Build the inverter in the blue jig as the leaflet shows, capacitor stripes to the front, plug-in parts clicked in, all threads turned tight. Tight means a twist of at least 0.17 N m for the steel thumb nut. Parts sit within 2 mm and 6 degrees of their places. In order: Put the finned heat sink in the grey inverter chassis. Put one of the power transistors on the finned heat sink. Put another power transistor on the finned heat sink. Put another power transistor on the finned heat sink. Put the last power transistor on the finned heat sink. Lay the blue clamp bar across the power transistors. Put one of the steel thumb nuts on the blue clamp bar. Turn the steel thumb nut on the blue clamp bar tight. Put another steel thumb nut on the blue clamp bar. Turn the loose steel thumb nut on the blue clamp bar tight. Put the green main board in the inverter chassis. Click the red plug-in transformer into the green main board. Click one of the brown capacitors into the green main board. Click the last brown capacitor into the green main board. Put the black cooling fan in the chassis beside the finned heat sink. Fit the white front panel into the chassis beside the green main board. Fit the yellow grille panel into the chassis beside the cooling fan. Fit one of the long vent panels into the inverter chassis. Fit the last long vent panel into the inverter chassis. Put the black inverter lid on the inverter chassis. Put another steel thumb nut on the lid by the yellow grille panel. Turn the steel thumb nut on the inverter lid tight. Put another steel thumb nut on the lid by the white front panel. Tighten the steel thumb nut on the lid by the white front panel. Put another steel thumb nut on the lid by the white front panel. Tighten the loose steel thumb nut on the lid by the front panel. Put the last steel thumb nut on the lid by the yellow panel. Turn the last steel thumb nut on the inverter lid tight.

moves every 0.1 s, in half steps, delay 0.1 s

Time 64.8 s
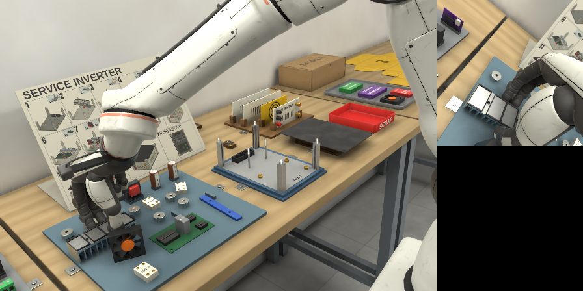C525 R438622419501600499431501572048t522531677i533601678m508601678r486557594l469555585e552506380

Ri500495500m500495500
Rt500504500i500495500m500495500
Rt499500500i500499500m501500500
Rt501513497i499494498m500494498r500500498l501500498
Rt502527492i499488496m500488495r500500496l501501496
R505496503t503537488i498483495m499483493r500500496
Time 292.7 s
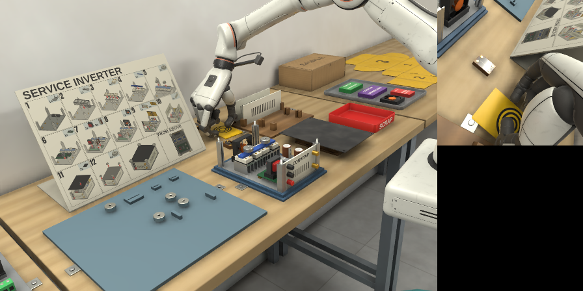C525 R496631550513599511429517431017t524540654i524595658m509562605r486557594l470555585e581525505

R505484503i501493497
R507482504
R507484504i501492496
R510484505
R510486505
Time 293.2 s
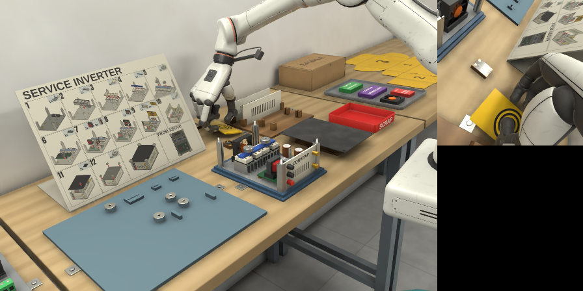C525 R496627550513599511429516431016t524540654i524594657m509562605r486557594l470555585e582524505

R510490505
R510496505i501493498
hold
R507500504502498499500
Ri501492498
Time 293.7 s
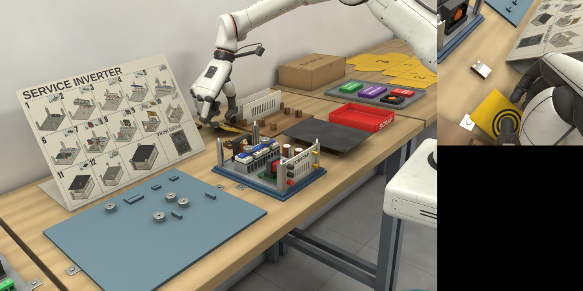C525 R497625550513599511429516431016t524541654i524593656m509562605r486557594l470555585e583523505

hold
hold
R510498505
R512490507500496500500
R515486510499492502500
R518486512497492503500
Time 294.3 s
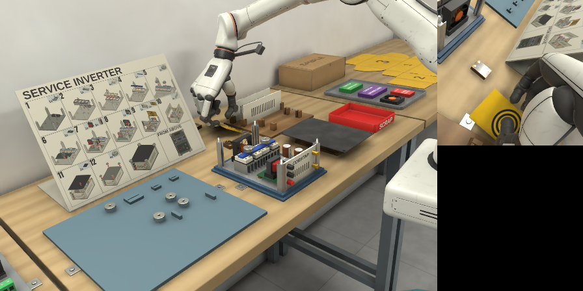C525 R497624550512599511429517431015t524541654i524592656m509562605r486557594l470555585e583523505

R521486515493492506500i501494499
R523488516490492507500
R526492518488492508500i500497500
R524494518488492510500i500498501
R523496516490492509500i499500502
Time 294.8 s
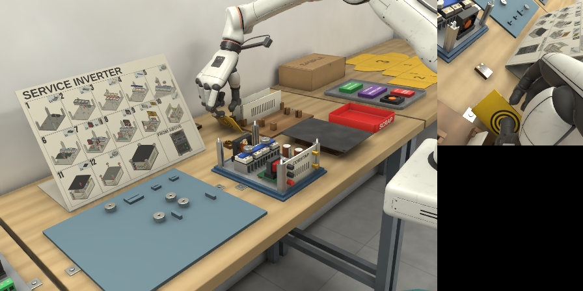C525 R501618553505600504434506425013t524541654i525588654m509562605r486557594l470555585e586524508

R521498515491494507500i499501502
R516502512493496504500i499502502
R513504509495496504500i499502502
Ri499503503
hold
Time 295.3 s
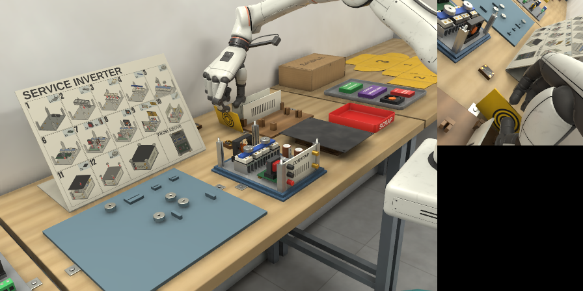C525 R504616556497600496438495422014t524541654i525589655m509562605r486557594l470555585e588526513

R504506501i499503503
Ri499502502
Ri499502502
R510504505496498501500
R517502510495496504500
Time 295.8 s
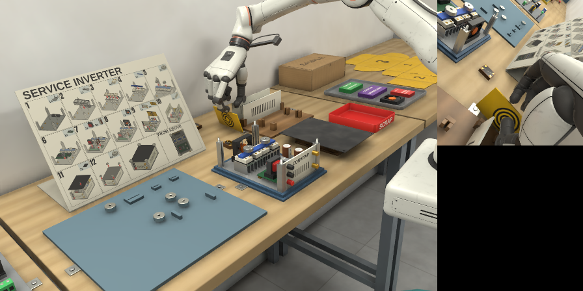C525 R504616556497600496438495422016t524540654i524593657m509562605r486557594l470555585e588526513

R520502513497494503500
R520502513498494501500
R518504512500494500500i500499500
R518504512500494500500
R518504512499494498500
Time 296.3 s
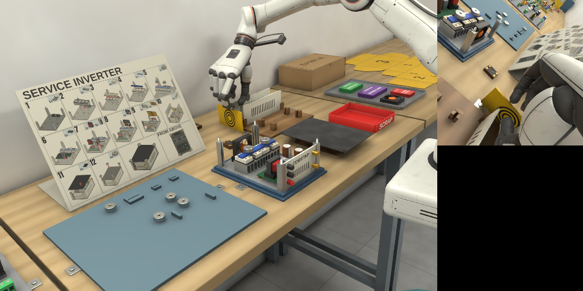C525 R508616559495600492442490419016t524540654i524593657m509562605r486557594l470555585e589529516

R515502510501496498500
R512502505i500501500
R509500504500498500500
R507498504
R507494502
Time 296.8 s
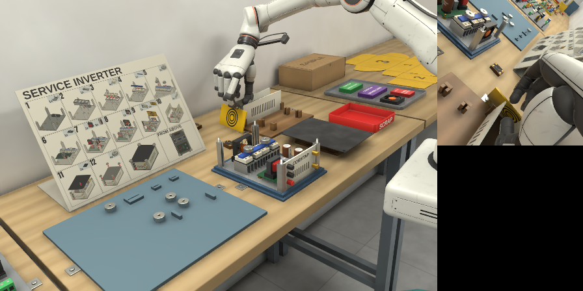C525 R512616562495600492445490417015t524540654i524593657m509562605r486557594l470555585e590530518

R504486501
R502480499i500499500
R501474498
R501470498
R502470499
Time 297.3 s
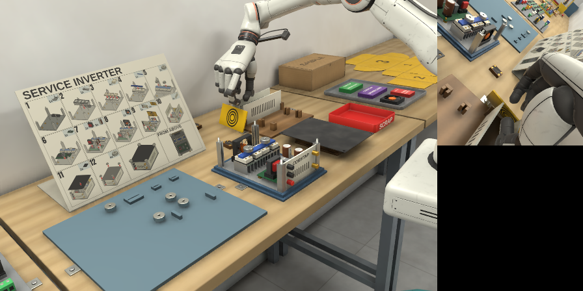C525 R512613562495600492445490417015t524540654i524593657m509562605r486557594l470555585e591529517

R502474499
R501482498
hold
hold
hold
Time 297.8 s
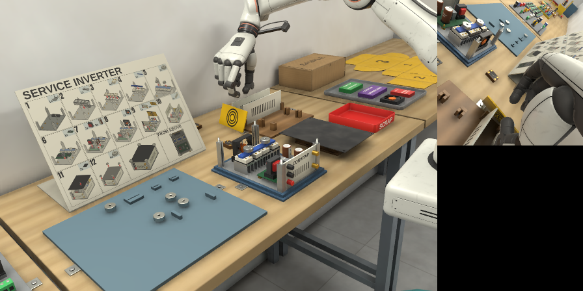C525 R512607562495600492445490417015t524540654i524592657m509562605r486557594l470555585e591528517

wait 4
R499482504498504501500
R496466509495506504500
R497466511493508504500
R498476513493508504500
R497484511495506504500
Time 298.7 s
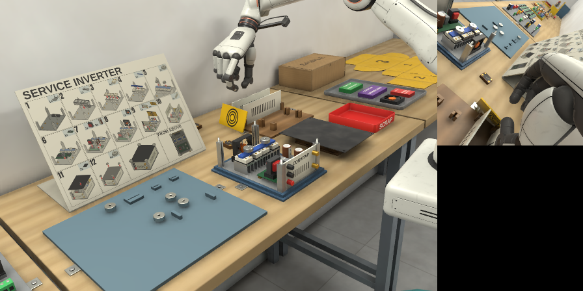C525 R511602564493599489442487420015t524540654i524592657m509562605r486557594l470555585e592529518

R498492507497504503500
R499494502
hold
hold
hold
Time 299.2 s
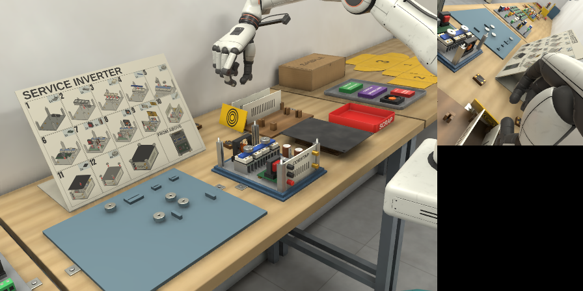C525 R510600566491599486439483422015t524540654i524592657m509562605r486557594l470555585e592531520

Rt500499502i500502502m500500501
Rt500492511i498513513m499501515
Rt500476521i502533521m498513545
Rt501459520i507547517m497553566
Rt500459511i506538507m500583555
Rt498468501i507518500m502573527
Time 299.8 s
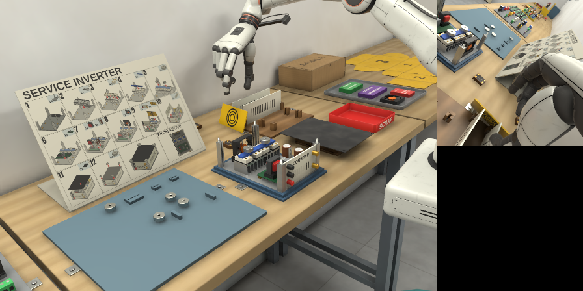C525 R510600566491599486439483422083t525509677i528635679m506590665r486557594l470555585e592531520

Rt497483498i504506499
Ri504504499m502513499
hold
hold
R497494518491510507500t500506501i500493501m500493500
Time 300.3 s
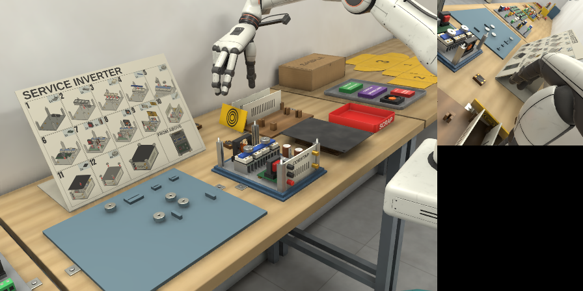C525 R510600566491599486439483422136t522485675i534648677m509649678r486557594l470555585e592531520

R490492536483520513500t500512501i500488501m500488500
R484506554476528519500t500516501i500488500m500488500
R481522557473532522500t499513500i500489499m500488500
R487532548479528521500t499512500i500489500m500488500
R490530532488520516500t499513500i500487500m500488500
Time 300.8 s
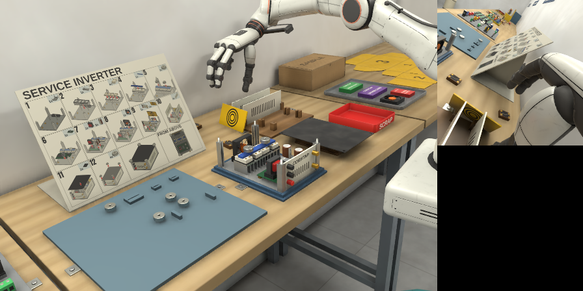C525 R506602577473592472428462442109t521502677i533632678m509634678r486557594l470555585e594542528

R494522514495512510500t500513500i500487500m500488500
R498514507t500512500i500488500m500488500
R500504500t500510500i500488500m500488500
Rt500510500i500488500m500488500
Rt500509500i500488500m500488500
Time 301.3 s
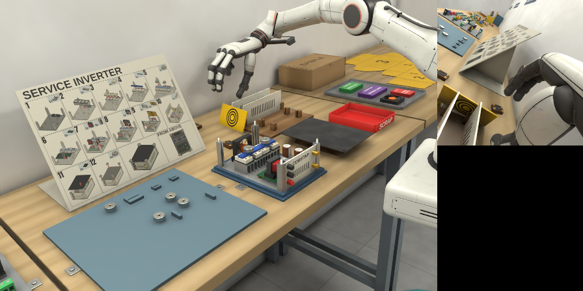C525 R504606580466589470427455449072t521520677i534612678m509614678r486557594l470555585e596546531

R499498498501500502500t500509500i500488500m500488500
Rt500509500i500489500m500488500
R502500499t500509500i500488500m500488500
Rt500510500i500488500m500488500
Rt500510500i500494500m500489500
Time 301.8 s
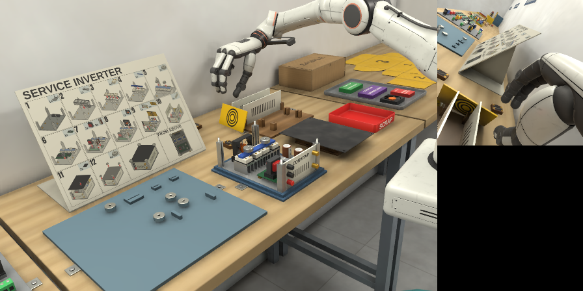C525 R504606580465589470427455449040t521534677i534594678m509595678r486557594l470555585e596546531

Rt500511500i500495500m500495500
Rt501500500i500499500m500499500
Rt501505498i500494499m500497499r500500498l500500498
Rt500502500i500498500m500498500r500500499l501500500
Rt500506499i500498499m500498499l501500499
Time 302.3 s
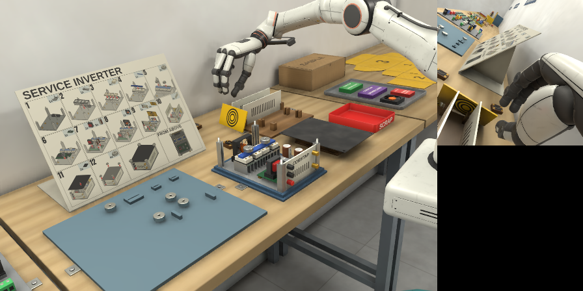C525 R504606580465589470427455449022t522543676i534586678m509587678r486557593l469556584e596546531

Rt501513497i499496498m500495498r500501497l501501497
R501498496t500501500i500501500m500500501r500500501l500500501
R500506479t500502499i500499500m500499500r499500500l500500501
R500514463t500507499i499496500m499496499r500500498l500500498
R499520461t499497501i500502501m500502500r500500501l500500501
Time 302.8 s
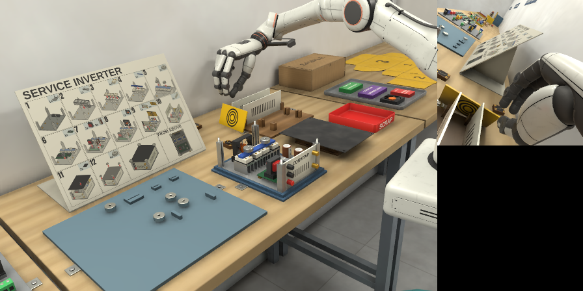C525 R504608577465589470427454449013t522550675i533584677m509584677r486557593l470556584e596544530

R497524468l500500501
R494526479t499492502
R492524488
R494518493
R496512495
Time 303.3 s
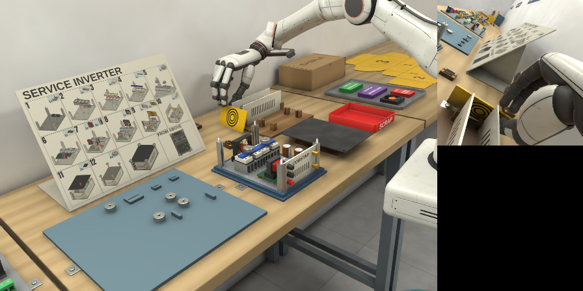C525 R502615571465589470427455449018t521547676i533586678m509586677r486557594l469556585e595539527

R499504496
hold
hold
Rt500502500i500497500m500498500
Rt500505500i500495500m500496500
hold
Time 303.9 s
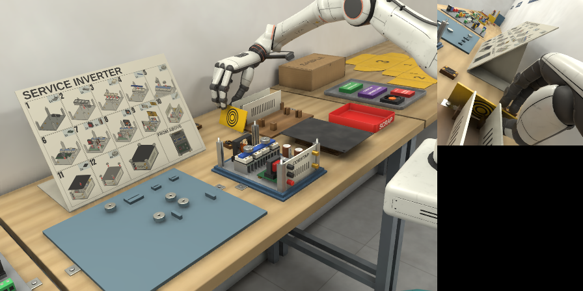C525 R501616571465589470427455449016t521548676i533585678m509585678r486557594l469556585e595539527

Rt500504500i500495500m500496500
Rt500504500i500495500m500496500
Ri500495500m500496500
Rt500504500i500494500m500496500
Rt500504500m500496500
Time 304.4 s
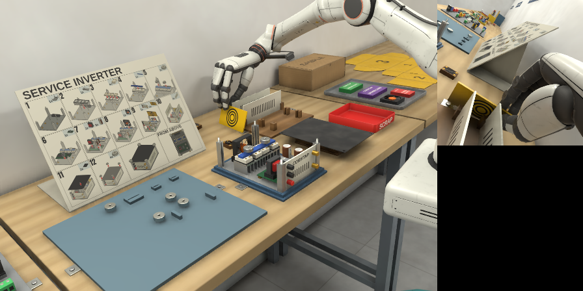C525 R501616571465589470427455449003t521554676i533577678m509579678r486557594l469556585e595539527

Rt500499500i500499499m500496500
Rt500504499i499496499m500499500
Rt501514495i498492497m499496497r500500497l501500497
Rt503523491i498489496m499492495r500500496
R501498498502500499500t503525490i497488495m499490494r500500496l501501496
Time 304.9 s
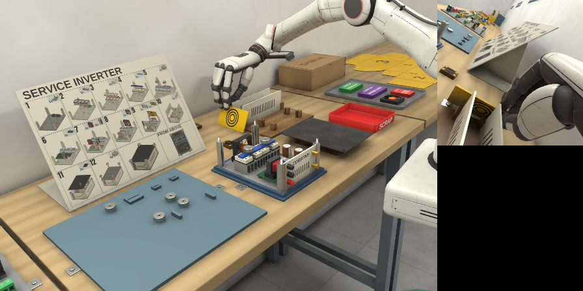C525 R501616571465589470427455449000t521555676i533574678m509576677r486557592l470556583e595539527

R499496496503500497500i497488495r500500496l501501496
R494492493506500492500t503523491r500500496
R488490489511500487500r500500496l501501497
R485486484516500483500m499491496r500501496l500501497
R482482482519500480500
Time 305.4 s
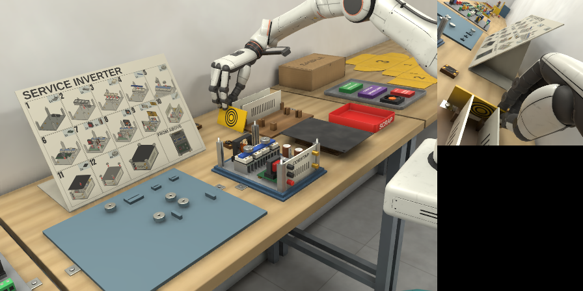C525 R500615569472593476424463446000t521556676i534574678m509576677r486557586l470557578e593537525

R482482482519500480500r500501496l500501497
R482480482517500480500
R485476484516500483500r499501497l500501497
R492468486509498489500
R501464487r499502498l500501498
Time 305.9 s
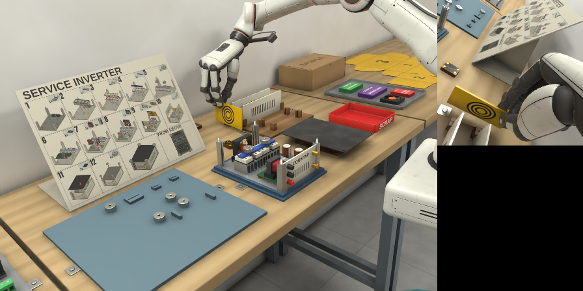C525 R496610566490599491420487442000t521556676i534574678m508576677r486558581l469559574e589529517

R507466490
R509470487
R505482490i497487495m500490495r500502499
hold
hold
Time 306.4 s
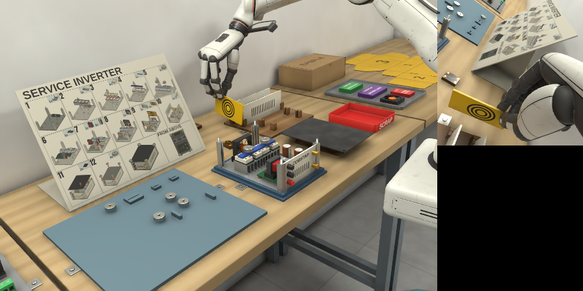C525 R497604563491599491420487442000t521557676i534574678m509576677r486561580l469560572e591524513

hold
R498508499496502495500
R491520496495504489500
R486528496492504488500
R486528496492504488500
